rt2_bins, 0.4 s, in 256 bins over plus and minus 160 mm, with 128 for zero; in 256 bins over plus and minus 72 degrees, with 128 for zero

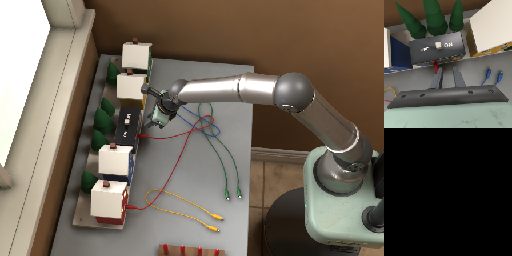R 680 -100 92, 50 -5 -86, -11 -99 0, 25. Camera 463 724 1441, 5 -51 -86, -100 -9 0

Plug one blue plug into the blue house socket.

0 115 63 127 128 129 106 198
